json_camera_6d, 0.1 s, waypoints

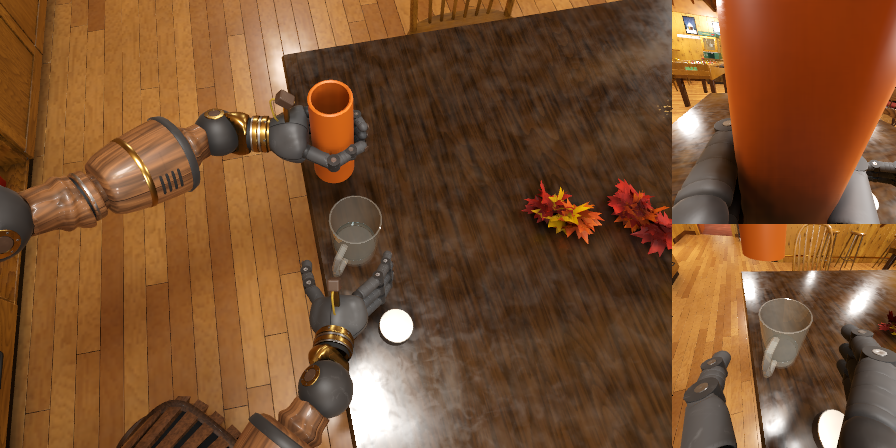R 19 77 830, 14 -64 75, 98 -1 -20, 126, tips 0 -74 145, 23 72 147, 0 72 146, -23 72 147. L 39 -141 777, 100 4 -2, -4 92 -40, 5, tips 0 18 141, 23 -5 142, 0 -5 142, -23 -5 141. Camera 1701, -2 -40 -91
{"right": {"position": [0.019, 0.077, 0.830], "rotation": [-0.139, -0.765, -0.629, 0.980, -0.014, -0.200], "gripper": 0.126, "thumb": [0.000, -0.074, 0.145], "index": [0.023, 0.072, 0.147], "middle": [0.000, 0.072, 0.146], "ring": [-0.023, 0.072, 0.147]}, "left": {"position": [0.039, -0.141, 0.777], "rotation": [-0.001, -0.401, -0.916, -0.040, 0.915, -0.401], "gripper": 0.005, "thumb": [0.000, 0.018, 0.141], "index": [0.023, -0.005, 0.142], "middle": [0.000, -0.005, 0.142], "ring": [-0.023, -0.005, 0.141]}}

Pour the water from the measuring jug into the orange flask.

{"right": {"position": [0.015, 0.062, 0.830], "rotation": [0.068, -0.678, -0.731, 0.965, 0.232, -0.125], "gripper": 0.126, "thumb": [0.000, -0.073, 0.146], "index": [0.023, 0.072, 0.146], "middle": [0.000, 0.072, 0.146], "ring": [-0.023, 0.072, 0.146]}, "left": {"position": [0.039, -0.141, 0.777], "rotation": [0.004, -0.401, -0.916, -0.032, 0.915, -0.401], "gripper": 0.000, "thumb": [0.000, 0.003, 0.136], "index": [0.023, 0.001, 0.141], "middle": [0.000, 0.001, 0.140], "ring": [-0.023, 0.002, 0.139]}}
